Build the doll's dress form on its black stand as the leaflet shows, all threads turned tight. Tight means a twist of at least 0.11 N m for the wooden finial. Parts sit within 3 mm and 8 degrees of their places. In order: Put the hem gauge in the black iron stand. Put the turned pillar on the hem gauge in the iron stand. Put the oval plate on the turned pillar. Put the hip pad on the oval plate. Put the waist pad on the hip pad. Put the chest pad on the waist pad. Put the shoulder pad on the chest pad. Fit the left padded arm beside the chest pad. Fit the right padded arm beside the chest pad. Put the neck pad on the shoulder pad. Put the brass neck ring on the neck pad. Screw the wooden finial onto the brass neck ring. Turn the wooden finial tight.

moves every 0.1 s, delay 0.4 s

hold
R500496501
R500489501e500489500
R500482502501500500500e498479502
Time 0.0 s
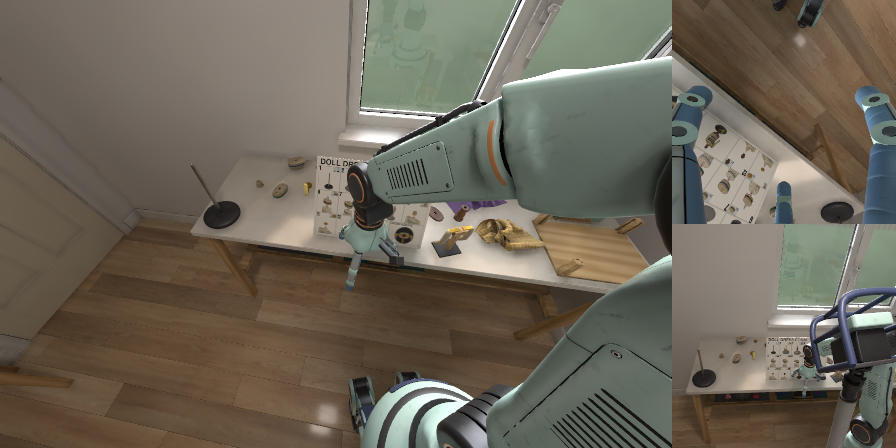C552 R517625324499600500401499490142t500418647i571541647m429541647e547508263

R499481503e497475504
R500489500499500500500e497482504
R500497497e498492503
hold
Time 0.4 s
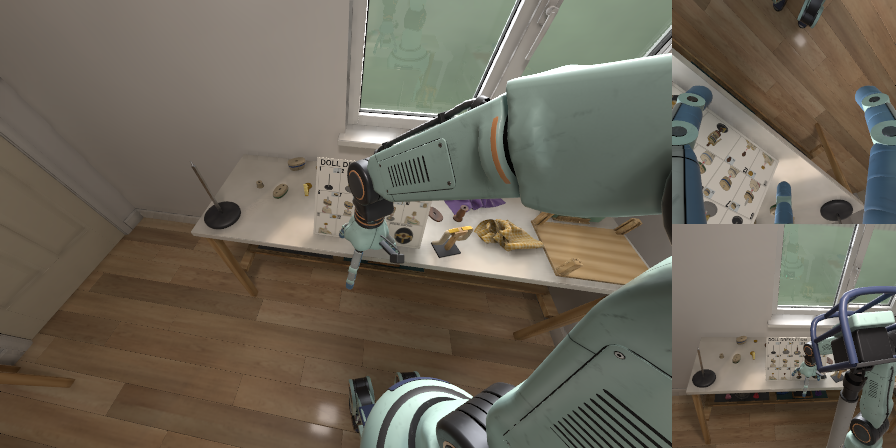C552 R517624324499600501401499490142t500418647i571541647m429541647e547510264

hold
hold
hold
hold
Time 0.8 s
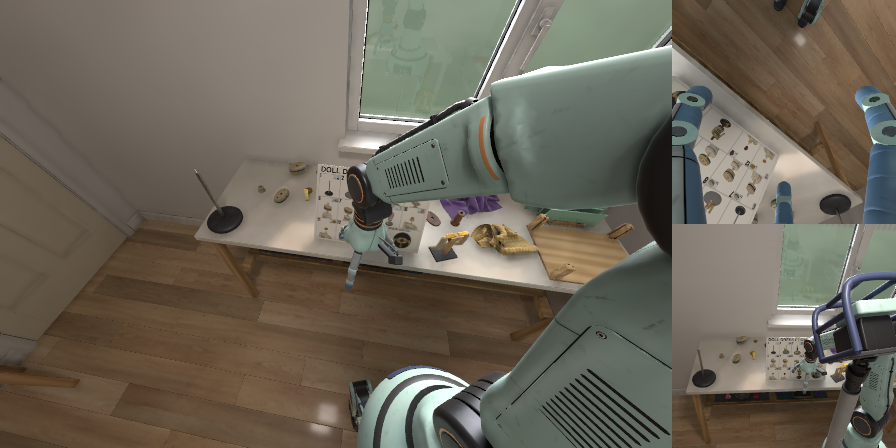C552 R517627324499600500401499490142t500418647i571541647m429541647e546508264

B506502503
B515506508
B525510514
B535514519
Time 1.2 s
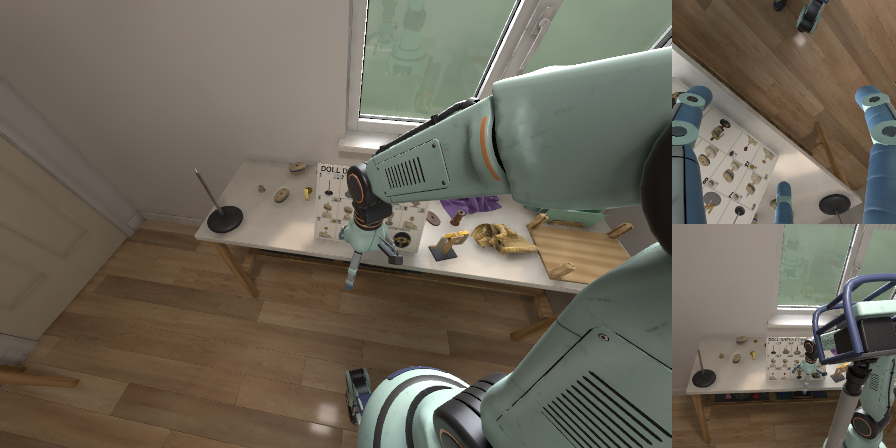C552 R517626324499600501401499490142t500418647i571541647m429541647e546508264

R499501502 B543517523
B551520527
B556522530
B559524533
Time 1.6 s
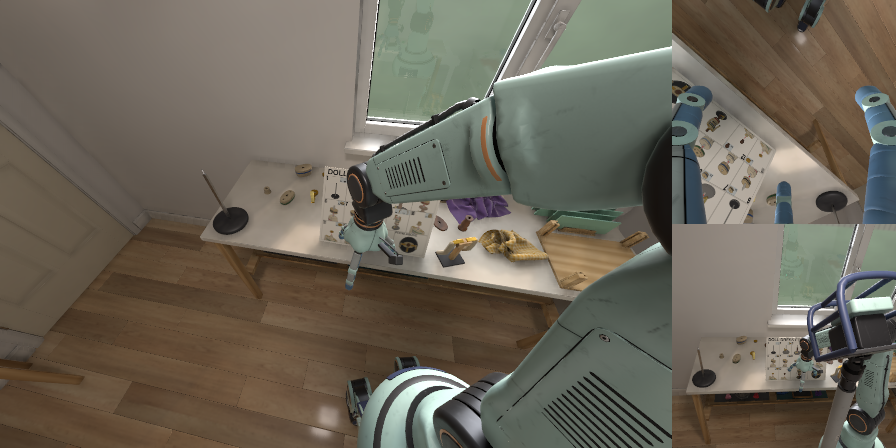C552 R517626325499600501401499490142t500418647i571541647m429541647e547508263

B561525534
B561525533
B559524532
B556522531
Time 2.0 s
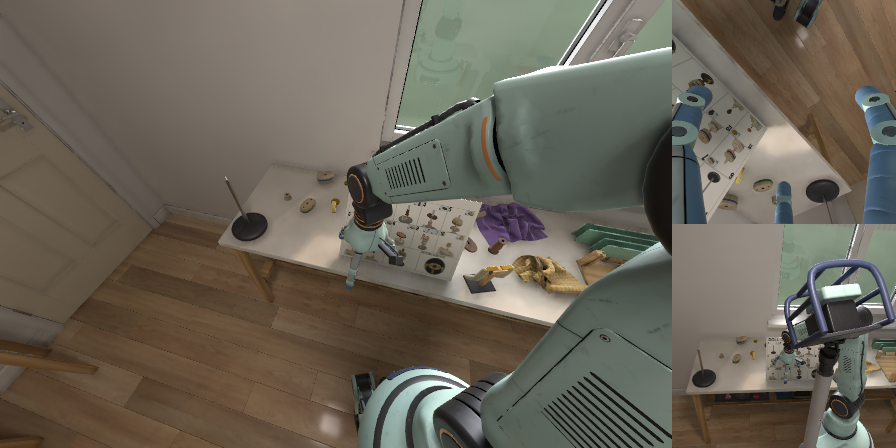C552 R517626324499600501401499490142t500418647i571541647m429541647e548508261

B550520528
B543517523
B535514519
B525510514
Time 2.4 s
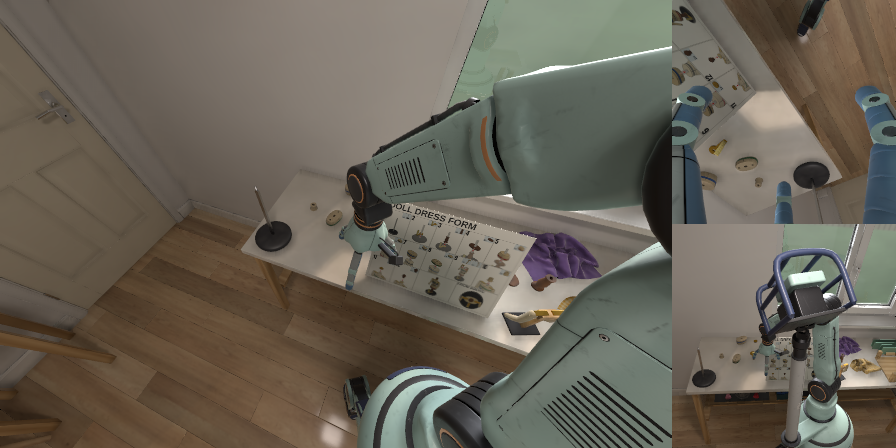C552 R517626324499600501401499490142t500418647i571541647m429541647e548508261

B515506509
hold
hold
hold
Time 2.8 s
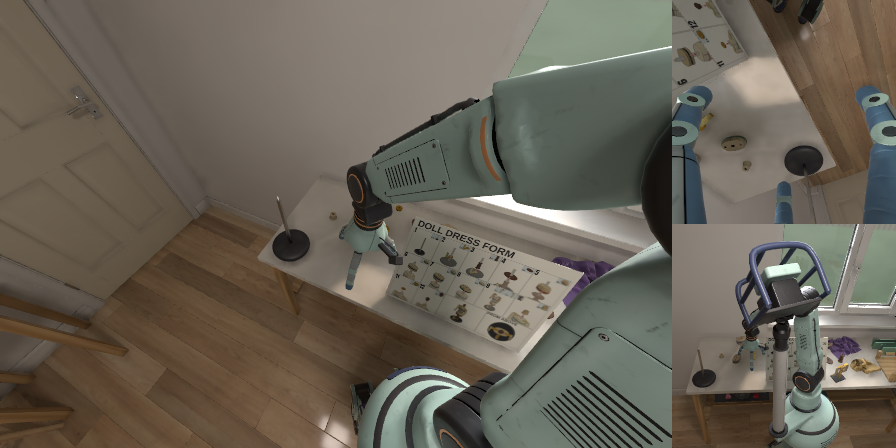C552 R517626324500600500401500490142t500418647i571541647m429541647e547508263

hold
hold
hold
hold
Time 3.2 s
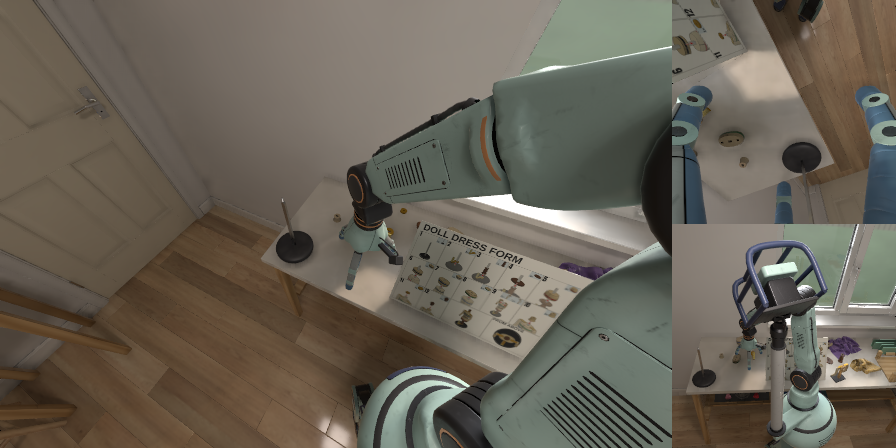C552 R517626324499600501401499490142t500418647i571541647m429541647e546508265

R501500501t500501500i499500500m501500500
R504504509t500512500i490494500m510494500
R508509518500499500500
R512515529500498500500t500510499i491495499m509495499
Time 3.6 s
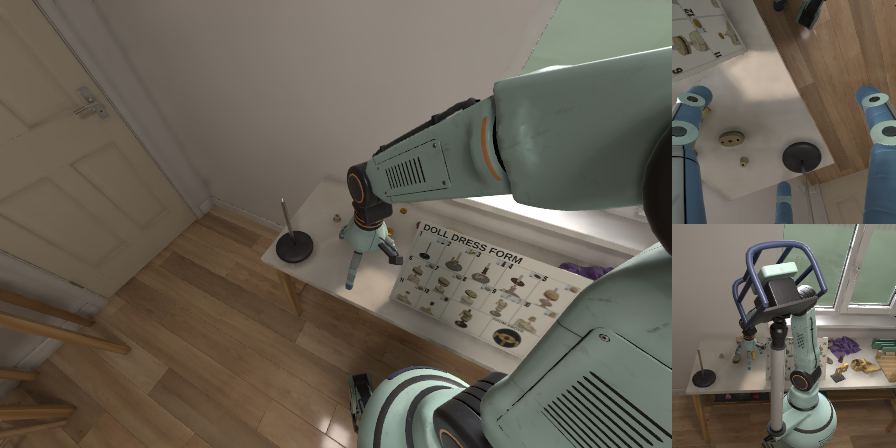C552 R517626324499600501401499490142t500418647i571541647m429541647e546508264

R516520537500498500500t500507499i491495499m509495499
R518523541500498500500t500506500i490494500m510494500
R519524543501498500500t500505500i490494500m510494500
R519524543501498499500t500506500i489494500m511494500
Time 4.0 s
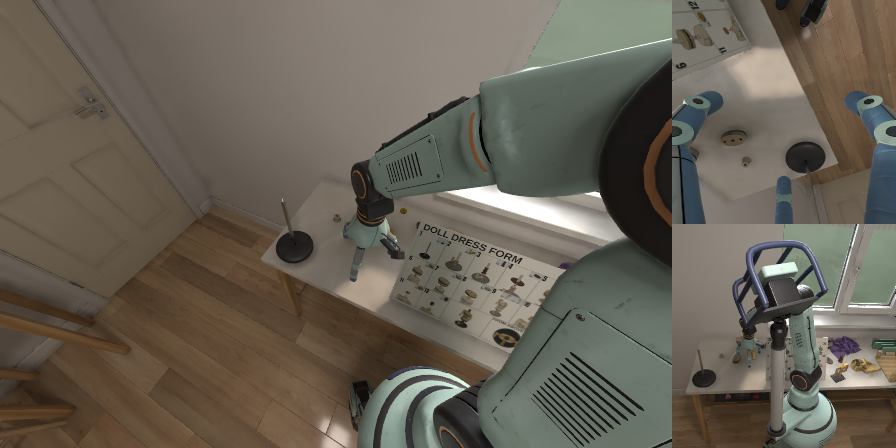C552 R519629330499600501401499489125t500429647i561535647m439535647e545509268

R519524543501498499500t500507500i490494500m510494500
R519524543501498500500t500508500i490494500m510494500
R519524543501498500500t500509500i490494500m510494500
R519524543501498500500t500509500i490494500m510494500
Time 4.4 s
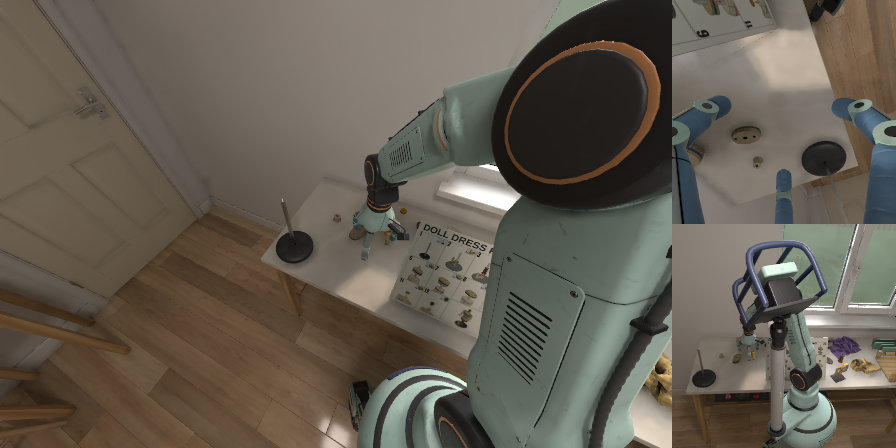C552 R527638348499600500401499486103t500437647i550529647m450529647e543516285

R519524544501498499500t500509500i490494500m510494500
R519525544501498499500t500511500i490494500m510494500
R520526539501497500500t500512500i489494500m511494500
R523527521t500512500i490495500m510495500
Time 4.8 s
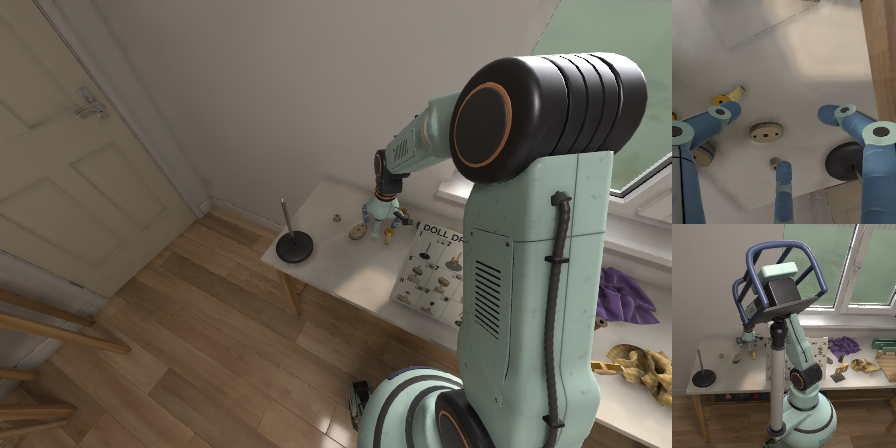C552 R535649366499600500402499482077t500447646i538522647m462522647e545526301

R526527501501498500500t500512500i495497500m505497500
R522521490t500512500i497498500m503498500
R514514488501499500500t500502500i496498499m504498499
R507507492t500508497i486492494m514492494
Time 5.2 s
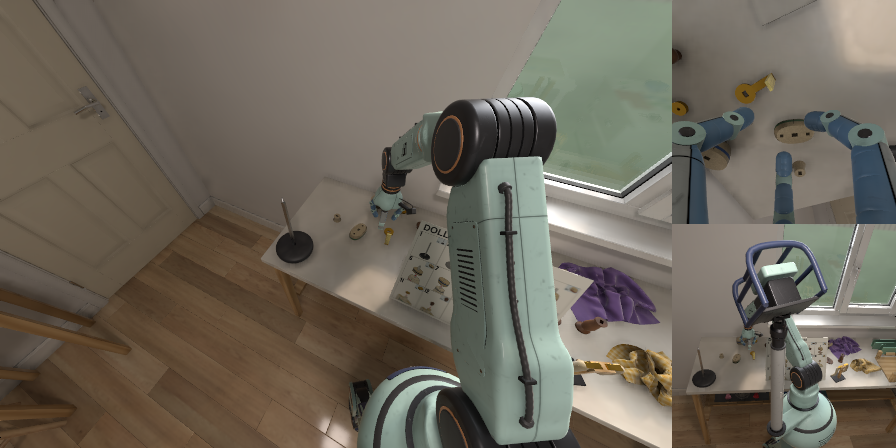C552 R544660383500600499402499479049t500461647i526515647m474515647e548541315

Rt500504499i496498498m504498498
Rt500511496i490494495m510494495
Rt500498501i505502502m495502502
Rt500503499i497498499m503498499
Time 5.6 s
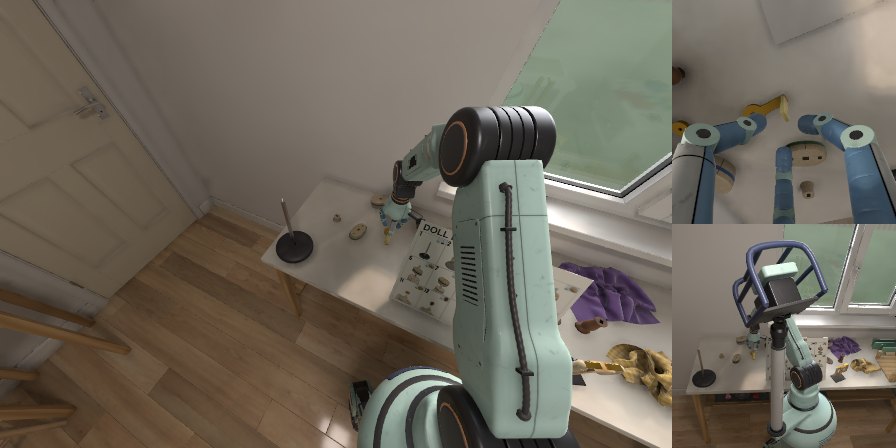C552 R552668380499600500403499477034t500471647i520512646m480512646e552545319

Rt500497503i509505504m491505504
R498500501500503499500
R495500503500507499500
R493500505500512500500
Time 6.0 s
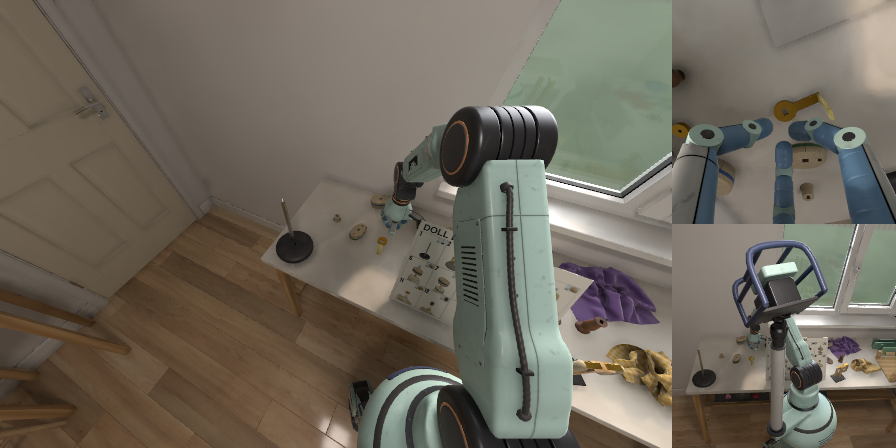C552 R552668380499600500403500477019t500478645i514508643m486508643e553544318

R491500506500515500500
R490500505500517500500
R489500505500518500500
R489501506500518500500
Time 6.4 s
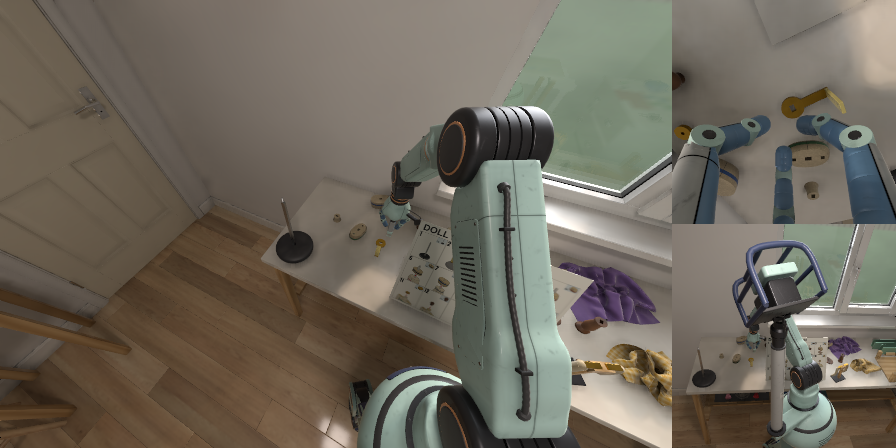C552 R551668380500600500401500484031t500476647i520511646m480511646e552545319

R490501507500518500500
R490500507501518500500
R489500506500518500500
R489500506500518501500
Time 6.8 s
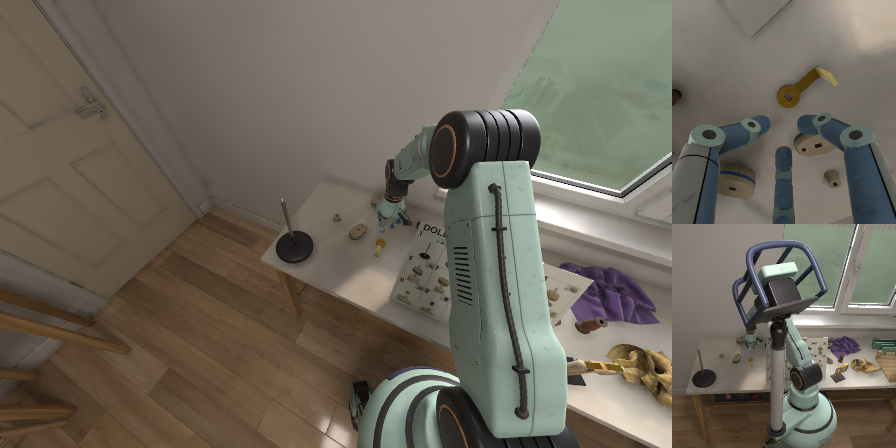C552 R546668383500600500400500510032t500476647i521512647m479512647e550546320

R489500505500517501500
R489500505500518500500
R489500504500518500500
R489500502500518500500
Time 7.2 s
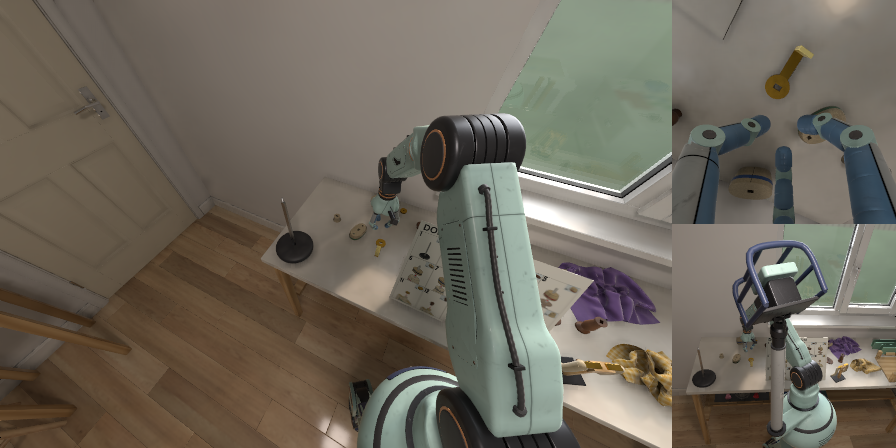C552 R541668386500600500407500537032t500476647i521512647m479512647e547548321

R489500501501518500500
R492500499501518500500
R495500496500518500500
R498500493500518500500
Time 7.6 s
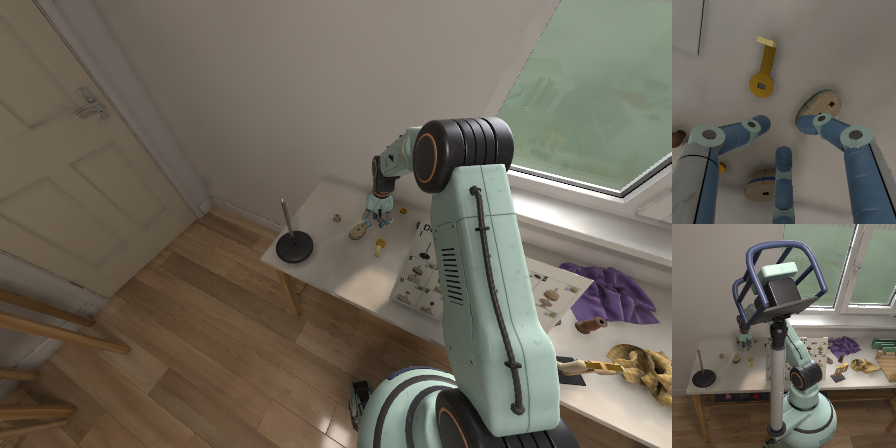C552 R537668387500600500420500560032t500476647i521512647m479512647e545550322

R501500490500518500500
R504499489500518500500
R505500489500517500500
R506500490500517500500
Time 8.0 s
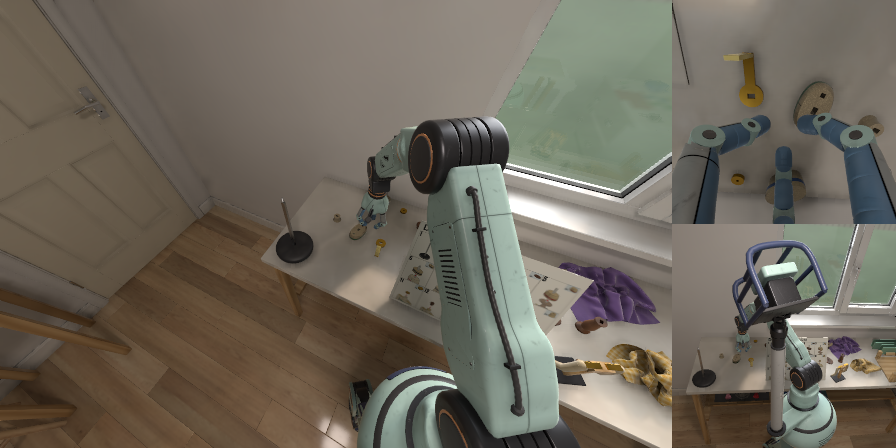C552 R534668386500600500440500580032t500476647i521512647m479512647e543550321

R506500490500518500500
R507500489500518500500
R508500490500518500500
R508499490500518500500
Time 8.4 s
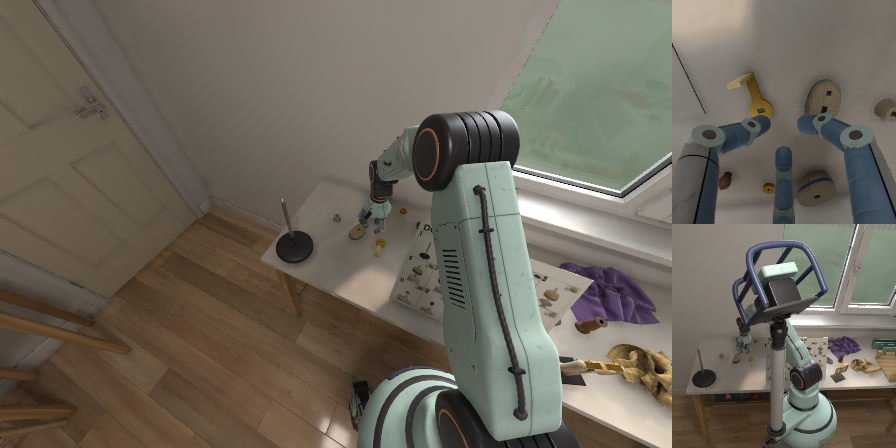C552 R535668382500600501463499593032t500476647i521512647m479512647e544547319

R507500490499518500500
R507500490500518500500
R507500490500518500500
R507500490500518500500
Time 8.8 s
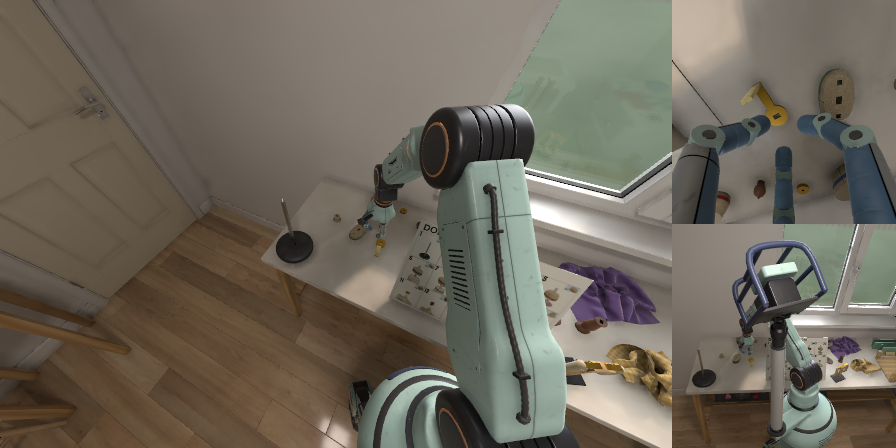C552 R539668377500600501489499599032t500476647i521512647m479512647e545544318

R507500491500516500500
R505500493500513500500
R503500496500509500500
R502500498
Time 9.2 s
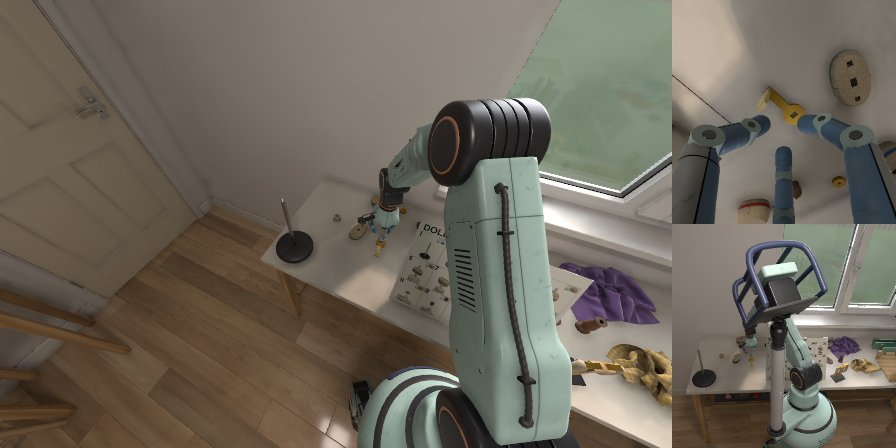C552 R542668373500600501517499599032t500476647i521512647m479512647e547541316

R501500499500501500500
hold
hold
R494502493500502500500
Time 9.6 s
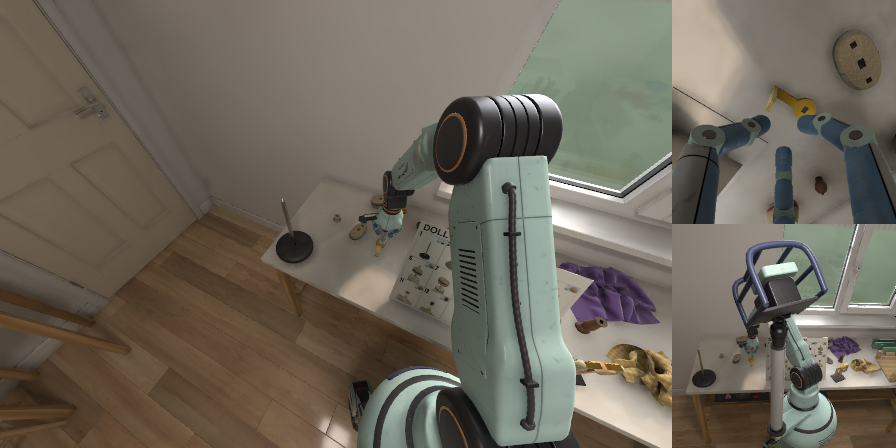C552 R544668370500600501533499594032t500476647i521512647m479512647e548540315

R489507487499503500500
R490518489
R496528494500501500500
R499526498
R500518500
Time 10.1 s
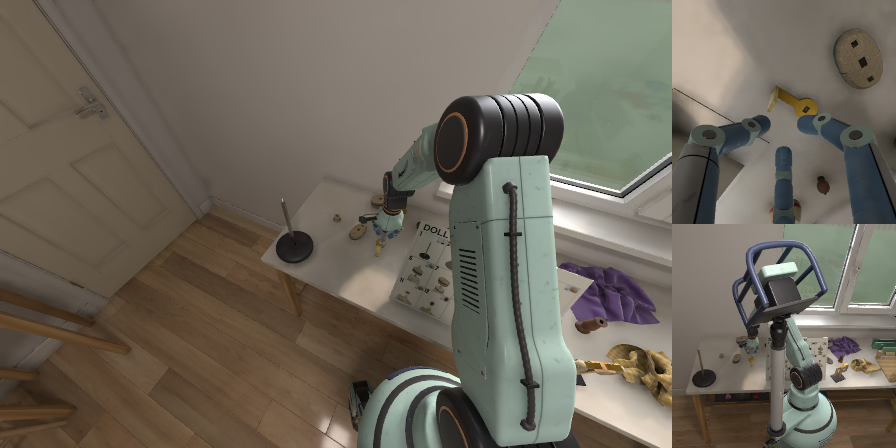C552 R543669369500600501535499594032t500476647i521512647m479512647e547539314

R500510500
hold
hold
hold
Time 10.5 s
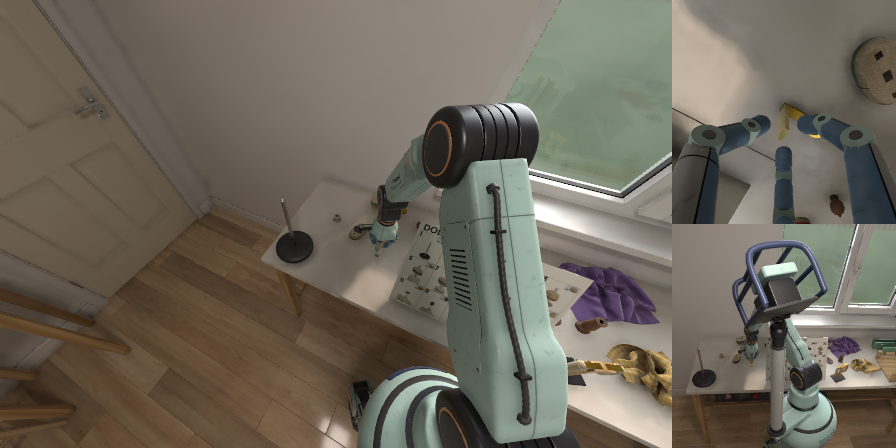C552 R540678366500600500537500593032t500476647i521512647m479512647e546544318

Rt500506500i496498500m504498500
hold
Rt500506500i496498500m504498500
Rt500506500i496498500m505498500
Rt500506500i496498500m504498500
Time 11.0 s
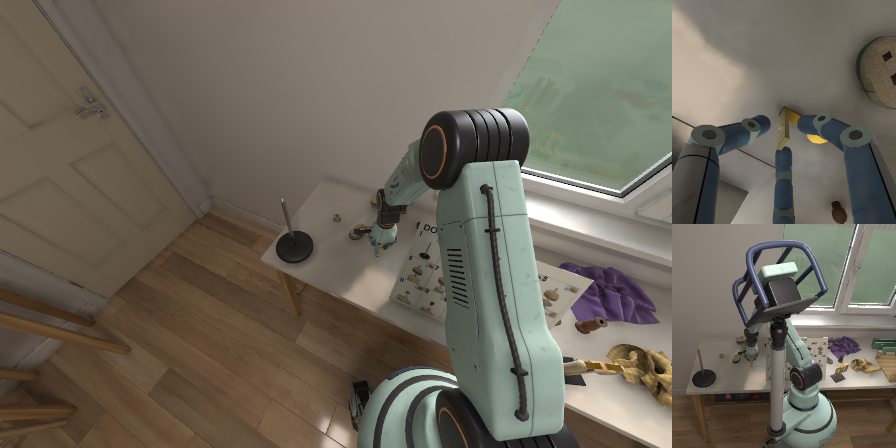C552 R540680366500600500537500593031t500476647i521512647m479512647e546546319

Rt500506500i496498500m504497500
Rt500506500i495497500m504497500
Rt500506500i495497500m505497500
Rt500502500i495497500m505497500
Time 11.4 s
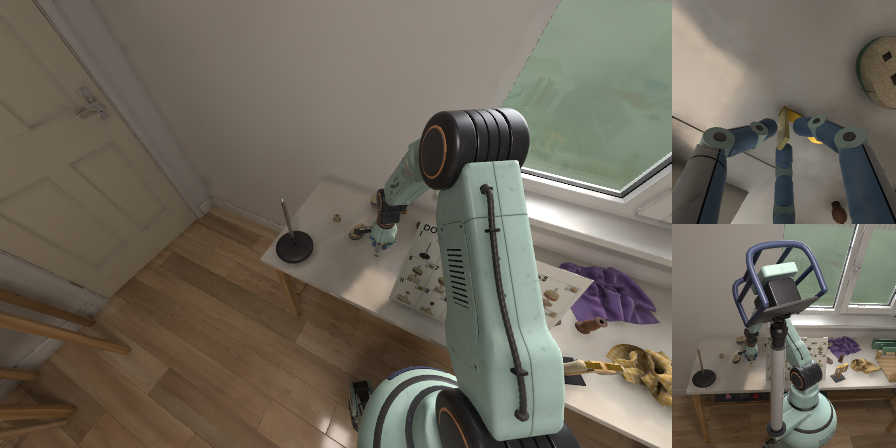C552 R540680366500600500537500593018t500485647i516509647m484509647e546546319

Rt500504497i496497497m505498497
Rt500510494i489494493m511494493
Rt500515491i484490488m516490488
Rt500515492i484490489m514489490
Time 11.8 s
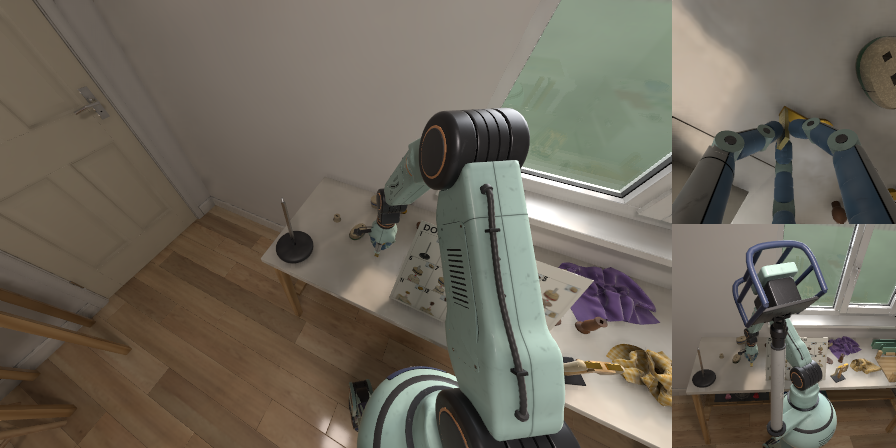C552 R540680366500600500537500593009t500490648i512507648m488507648e546546319

Rt500515492i488489492m509489493
Ri490489492m508489493
Rt500514492m508488493
hold
R500494500t500515492i491488493m508488493
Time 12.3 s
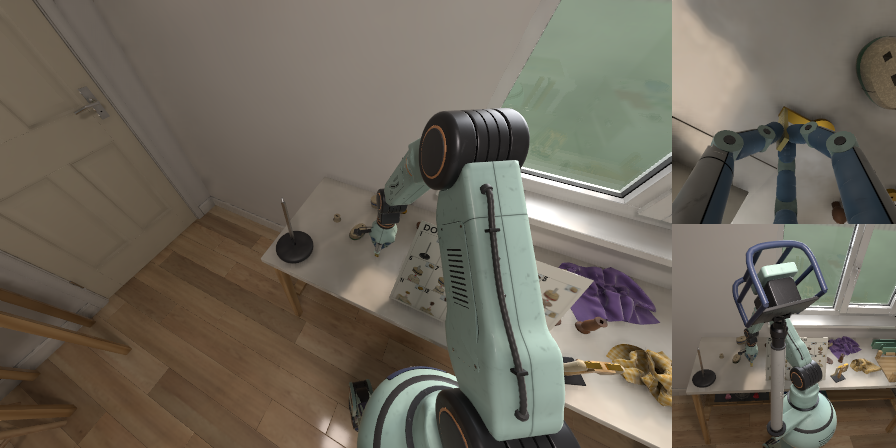C552 R540680366500600500537500593002t500491646i507507644m494507644e546546319

R500484500
R496472500i492488493m507487494
R489461500500501500500
R478458499
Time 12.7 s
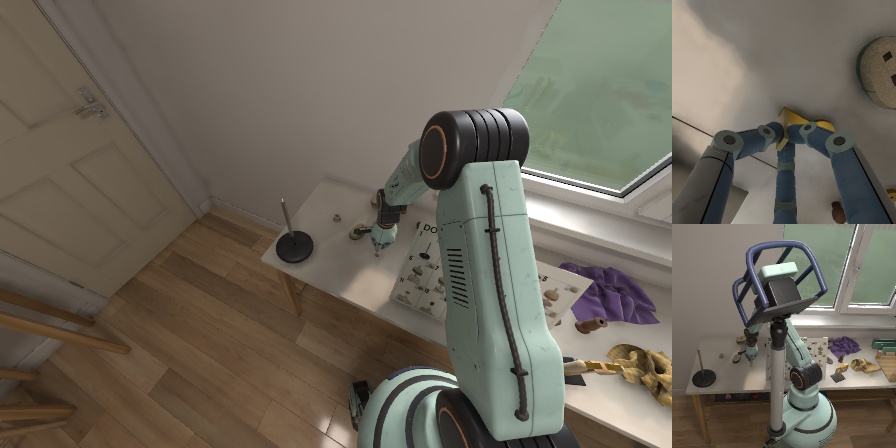C552 R540680366500600500537500593002t500491647i506506644m494506644e546546319

R466462498500501500500
R458466499500502500500t500516491i493488493m506487493
R456467499
R456466499499502500500
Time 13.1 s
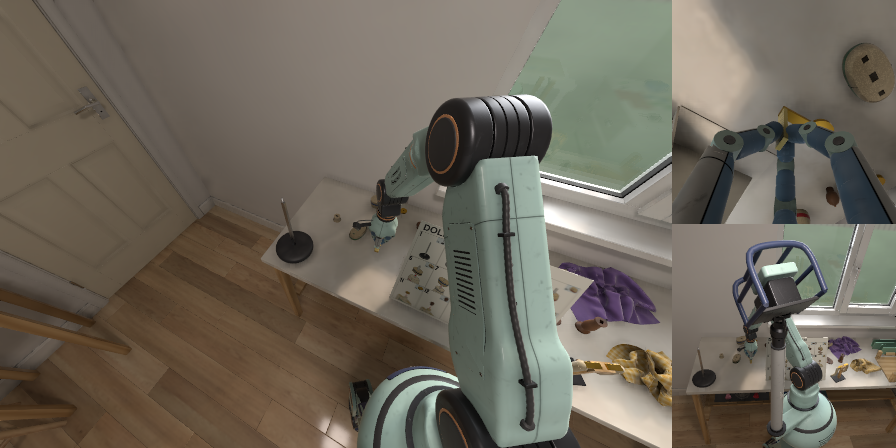C552 R538669366500600500537500593002t500490647i507506645m494506645e545538313

R457466499499502500500m505487493
R457467499500502500500
R457467499t500517490i494488493m504487494
R458466498500501500500
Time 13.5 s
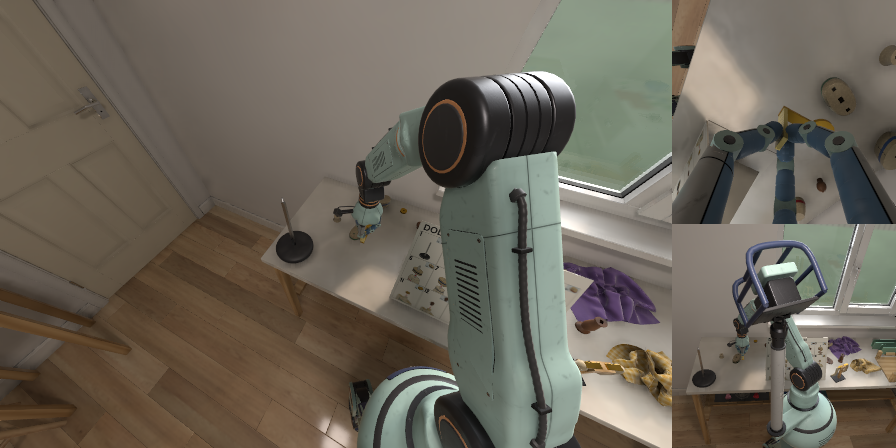C552 R522653365500600501539499592002t500490647i507506645m494505645e538531305

R459465499499502500500
R461462499499502501500i495488494m503487495
R463461499500502501500
R463459499500502500500
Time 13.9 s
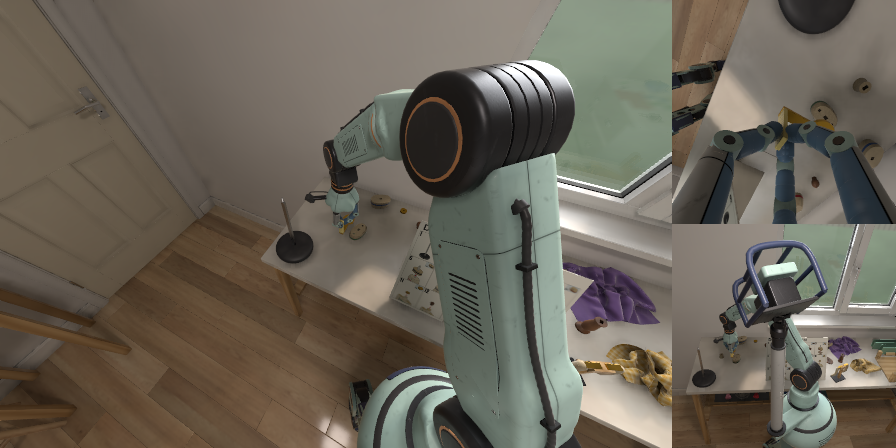C552 R503639364500600500542500591002t500490647i507505645m494505644e532527299

R464460499500502500500i496487494
R461464501
R456468502500502500500
R453479501
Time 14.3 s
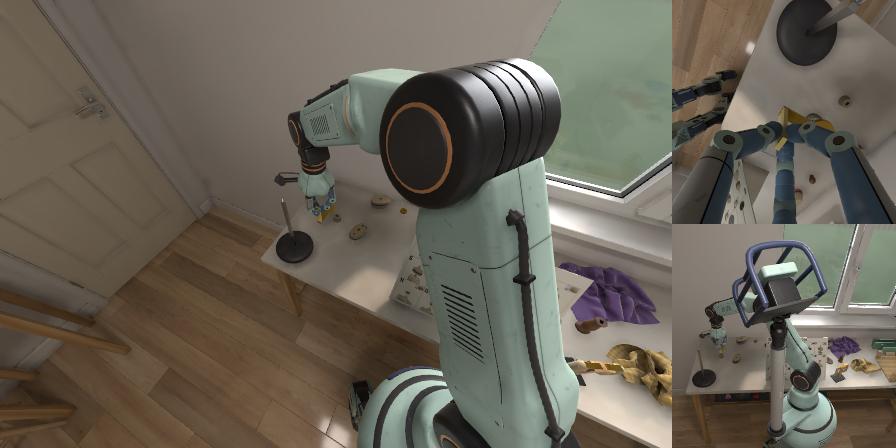C552 R485622363500600500544500590002t500490647i507505645m494505645e526526295

R450490497500502500500
R458502495
R474511496
R489512498
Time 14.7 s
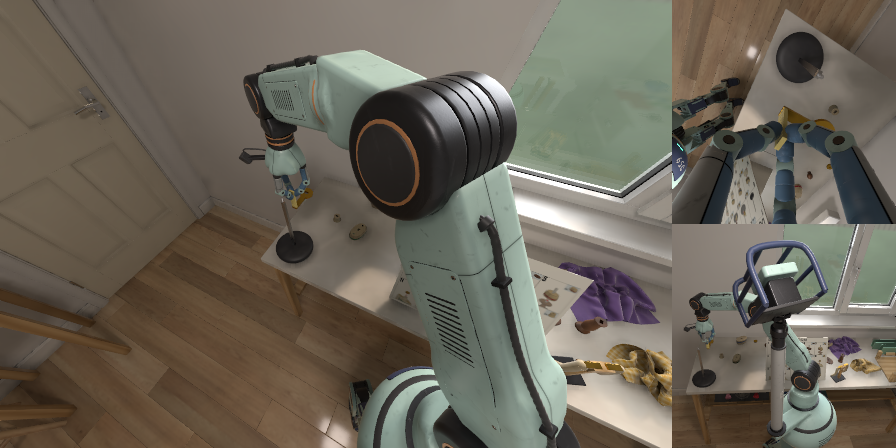C552 R468606363500600500546500589002t500490647i507505645m494505645e519529295

Rt500518489i496488495
hold
hold
R500500500
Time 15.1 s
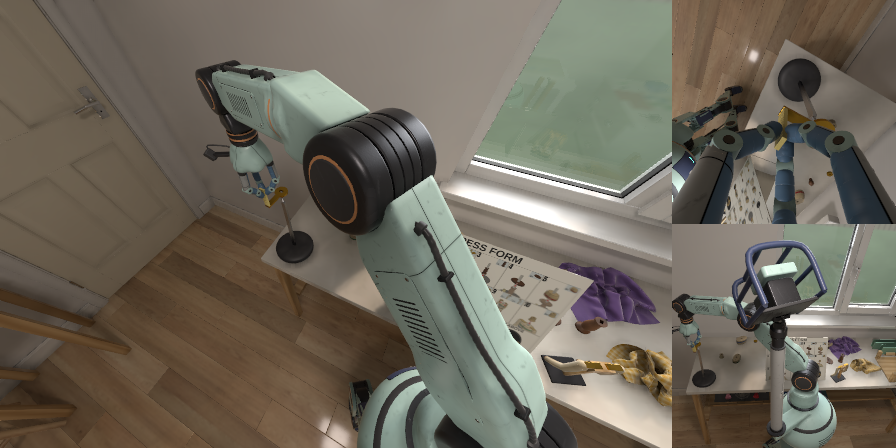C552 R452605362501600499548500588002t500490647i507505645m494505645e509538298

R501501500499500500500
R502502499498500500500
R502503500498499501500
R501504500
